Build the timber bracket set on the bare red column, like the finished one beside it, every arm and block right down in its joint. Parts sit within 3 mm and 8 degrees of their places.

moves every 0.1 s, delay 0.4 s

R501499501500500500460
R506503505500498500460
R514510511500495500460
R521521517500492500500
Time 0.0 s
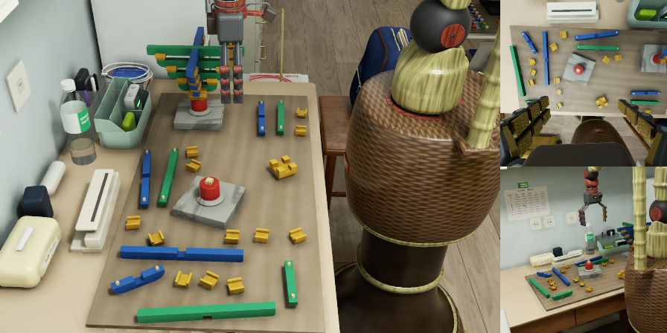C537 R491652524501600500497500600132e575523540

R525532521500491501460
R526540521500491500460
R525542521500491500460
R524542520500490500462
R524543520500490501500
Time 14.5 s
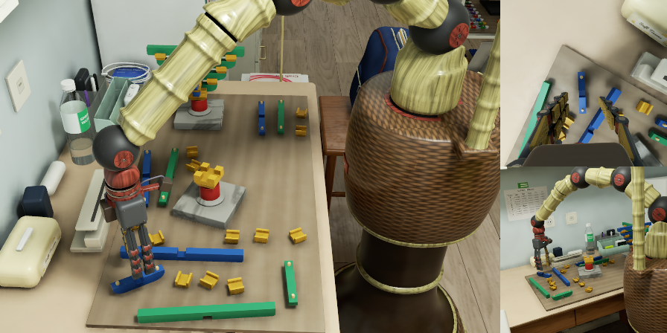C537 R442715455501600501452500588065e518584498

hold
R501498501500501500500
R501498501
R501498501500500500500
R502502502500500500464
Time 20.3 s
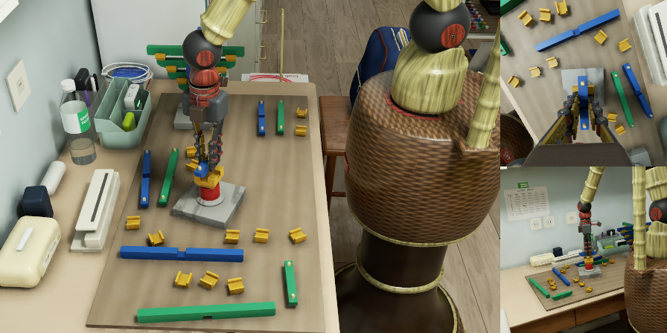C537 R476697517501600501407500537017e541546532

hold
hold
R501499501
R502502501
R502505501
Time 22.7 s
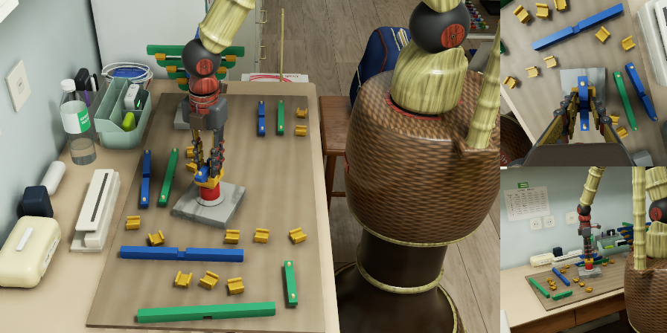C537 R477701517501600501407501537027e539548531

R497496503
R497499502
hold
hold
hold
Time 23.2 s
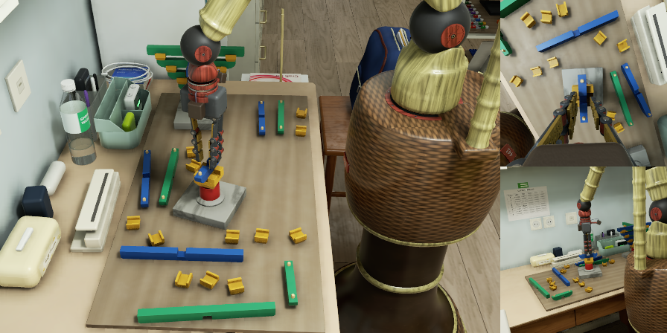C537 R476694518501600500407501537027e542545532

R502498501500500500472
R501498501
hold
hold
hold
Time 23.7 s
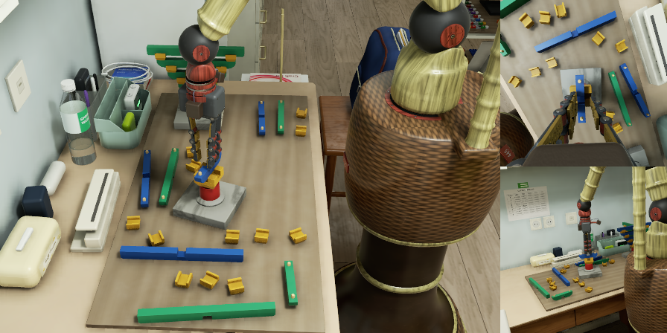C537 R475694518501600500407501537027e541545533

hold
hold
hold
hold
hold
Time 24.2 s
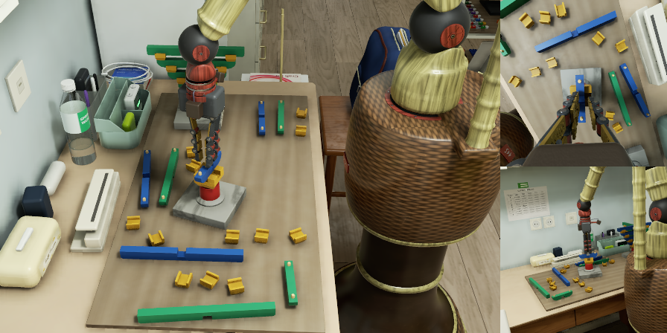C537 R475694518501600500407501537019e541545532

R501500501
R501504502
R501506502
R501506502
R502505501
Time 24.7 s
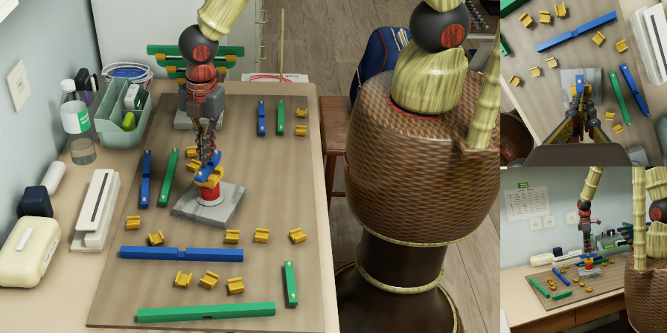C537 R475694518501600500407501537000e541545532

R503507501
R503510501
R503512501
R503513501
R505514501
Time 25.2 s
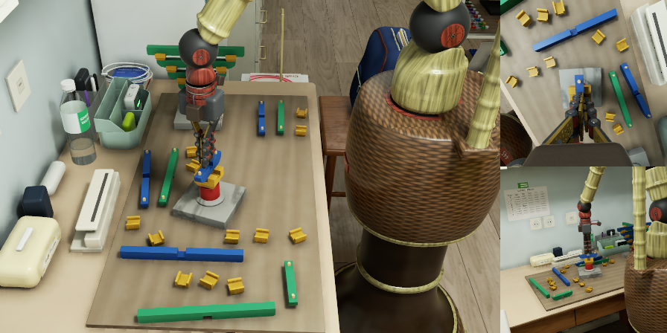C537 R475697518501600500407501537000e540546532

R505513501
hold
hold
hold
hold
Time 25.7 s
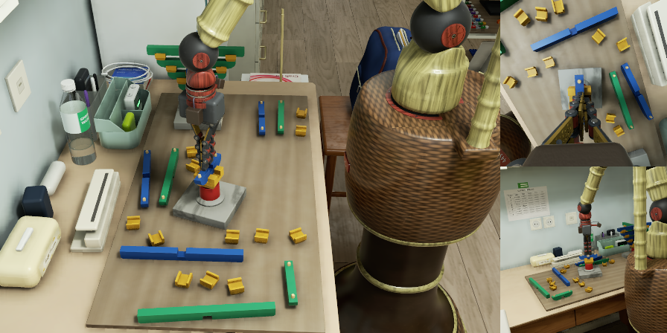C537 R475698518501600500407501537000e538548532

R503506501
R502502501
R502495501
R502489501
R502486501
R502489502
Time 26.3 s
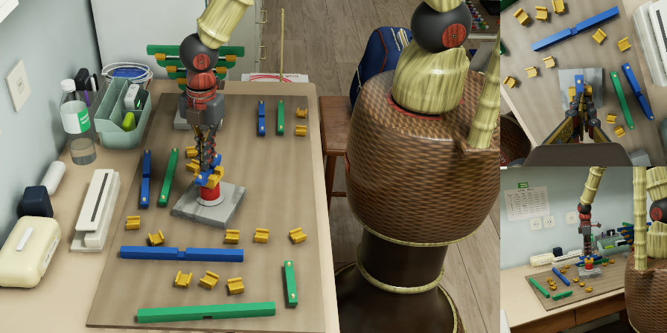C537 R475699518501600500407501537000e538548532

hold
R501498501
hold
hold
R507489493500498500529
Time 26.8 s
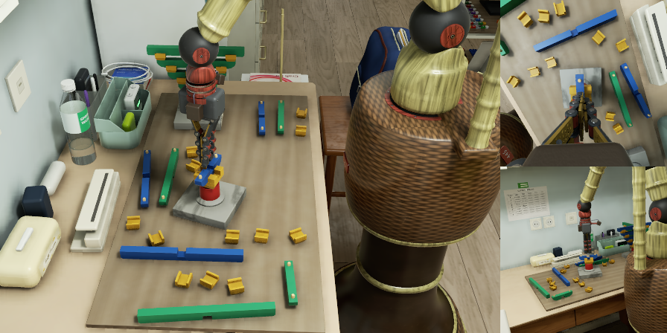C537 R475695518501600500407501537000e541546533

R514482483500497500500
R522483472499495500500
R528492464499494500500
R529499461500493500500
R529503461500493500500
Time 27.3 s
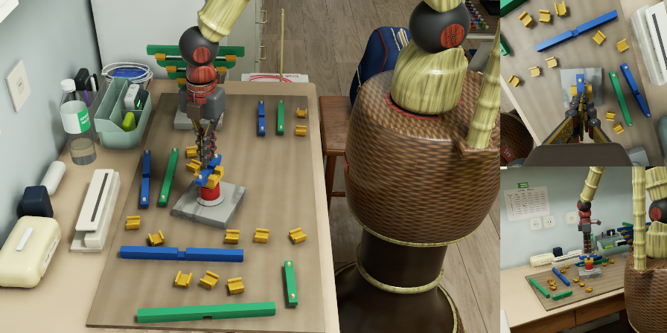C537 R476694517501600500407501536000e542545532

R529506461499493500500
R530508461499493499500
R530509462499492499500
R529510462499493499500
R529512462499493500500
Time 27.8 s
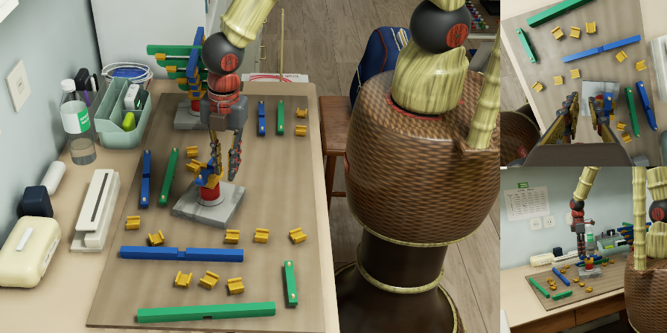C537 R489691499500600501403500526025e551540524

R529514462499493500500
R529515463499493499500
R528517463499493499500
R527519464499494500500
R526522466498494500500
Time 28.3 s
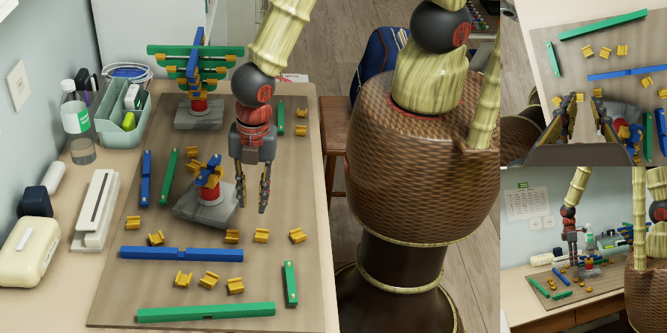C537 R504696478500600501401500513029e555542513

R523523471498495500500
R518524478499496500500
R511521487499497500500
R505516495
R501509499
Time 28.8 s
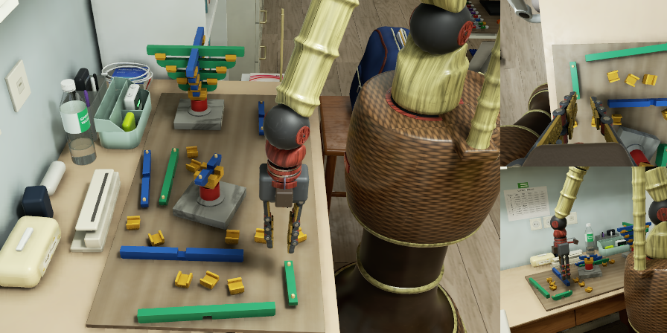C537 R518707459500600501400500501029e558549499

R501505501
R501502501
hold
hold
hold
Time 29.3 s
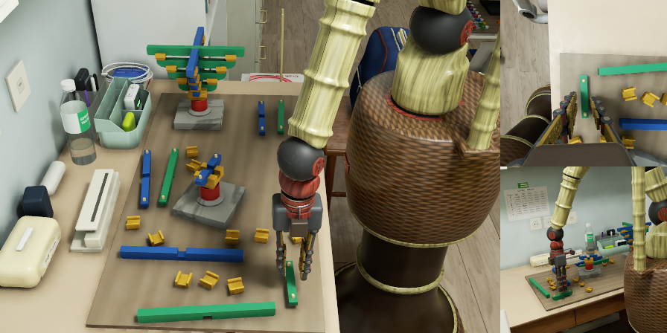C537 R523717452500600500400500497029e557556491

R500505502
R499512503501500500500
R499515503
R500512501
R501508501
R502504501
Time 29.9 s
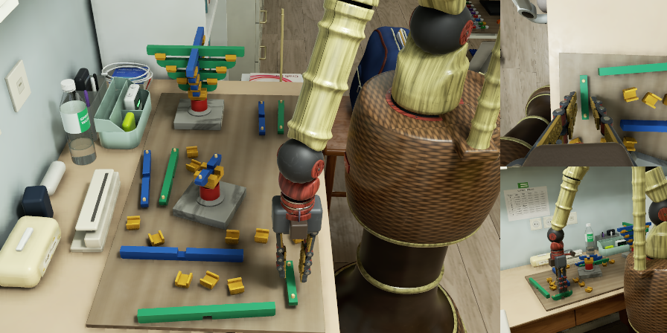C537 R523719452500600500400500497029e556557490

hold
hold
hold
hold
R500498501500500500471
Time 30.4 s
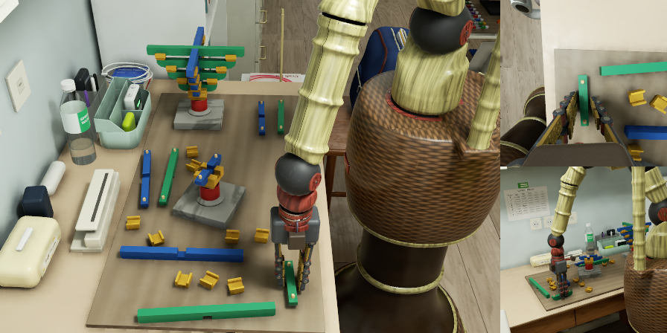C537 R523725452501600501400501497029e554562488

hold
hold
hold
hold
hold
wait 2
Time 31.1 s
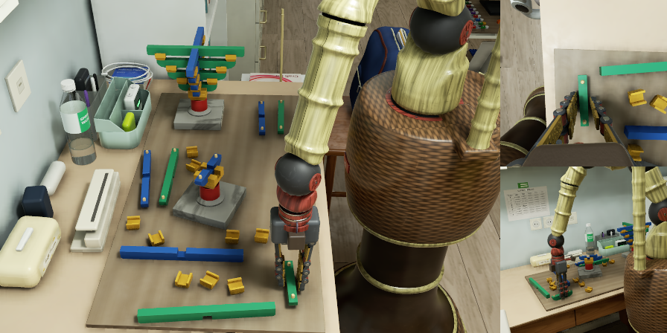C537 R523725452501600501400501497025e553562488

R501497501
R501491501
R499483503500499500500
R493476511500494500500
R487473522500490500500
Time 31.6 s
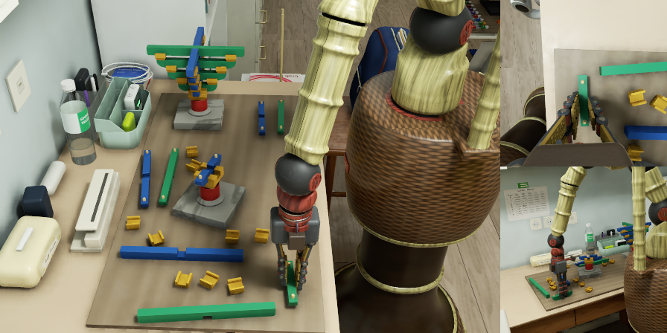C537 R523725452501600501400501497017e553562488

R481471529500486500500
R478471534500484500500
R476472535500483500500
R476473535501483500500
R476474534501483500500
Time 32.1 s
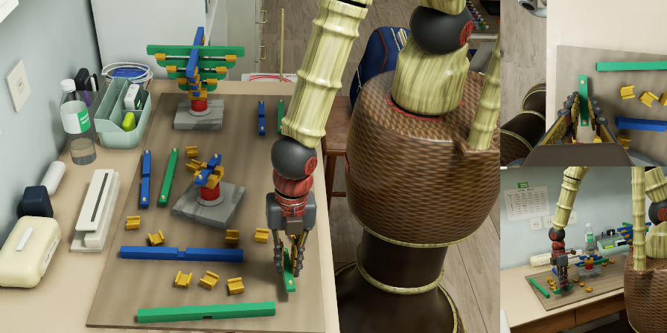C537 R520717456501600500401501489017e555555494

R476476534501483501500
R476477535501483501500
R476477535501482500500
R476478535500482500500
R476479535500483501500
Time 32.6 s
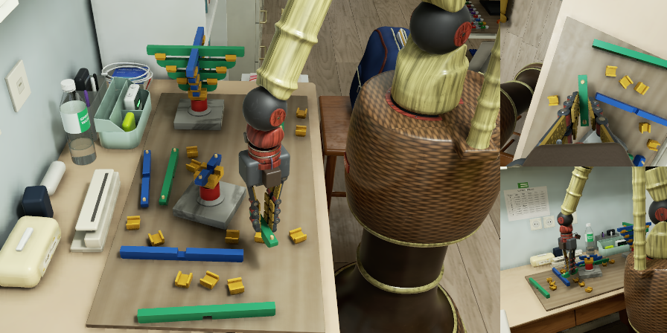C537 R507703474502600499408501460017e553546509

R476480535501483501500
R477481535501483501500
R477483535501483500500
R476484535501483500500
R477488533501483500500
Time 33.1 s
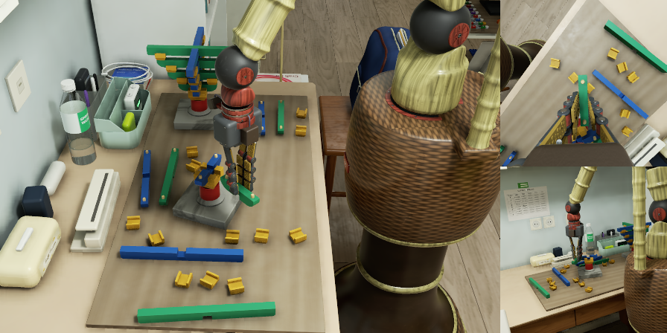C537 R494692492501600499426500433017e553540521

R480493531500485501500
R484501526500488501500
R487507520500490501500
R493512511
R498514504
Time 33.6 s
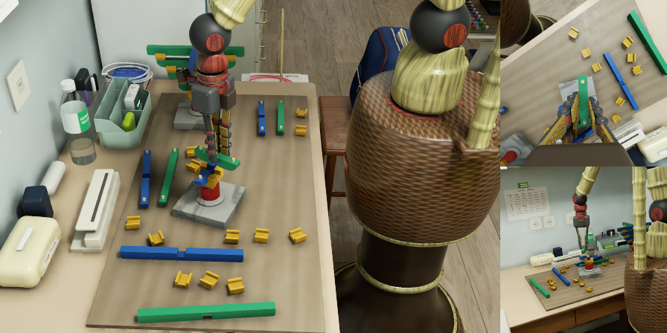C537 R481684509502600499450500414017e550539530

R501512501
R502509500
R502506501
R501503501
hold
